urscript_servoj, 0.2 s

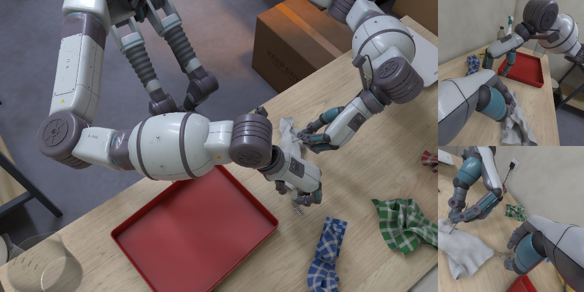R joints 114 39 -64 91 73 -72 10, 871 -105 926, 0 0 -100, 79 62 0, 24, tips 21 36 154, 29 80 155, 6 80 155. L joints 110 33 -59 81 111 -81 6, 771 21 947, -58 -30 -76, -57 81 12, 0, tips 19 -56 151, 27 -66 154, 6 -60 153. Torso joints 279. Base. Camera 1069 -467 1790, -41 29 -87, 58 82 0
servoj([1.9838, 0.6752, -1.1129, 1.5898, 1.2802, -1.2528, 0.1790]) # right
rq_move(204) # right
set_thumb([0.021, 0.036, 0.154]) # right
set_index([0.029, 0.080, 0.155]) # right
set_middle([0.006, 0.080, 0.155]) # right
servoj([1.9128, 0.5694, -1.0253, 1.4092, 1.9400, -1.4217, 0.1072]) # left
rq_move(255) # left
set_thumb([0.019, -0.056, 0.151]) # left
set_index([0.027, -0.066, 0.154]) # left
set_middle([0.006, -0.060, 0.153]) # left
set_torso([0.279])
set_base([0.000, 0.000, 0.0000])

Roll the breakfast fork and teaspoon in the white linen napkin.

rq_move(203) # right
set_middle([0.006, 0.081, 0.154]) # right
set_thumb([0.026, -0.081, 0.139]) # left
set_index([0.029, -0.046, 0.145]) # left
set_middle([0.007, -0.052, 0.149]) # left
set_base([0.000, 0.000, 0.0003])
